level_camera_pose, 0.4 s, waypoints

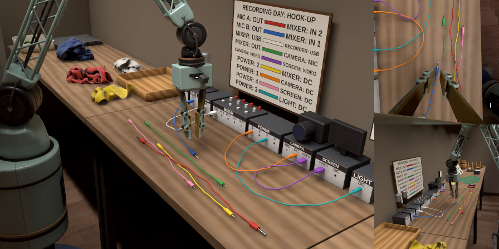R 29 598 1316, 4 99 -9, -92 0 -39, 25. Base. Camera 686, 0 40 92, 100 -1 0
R507649579504599491408500461025 B500500500

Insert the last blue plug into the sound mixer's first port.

R507665580504599490407500463025
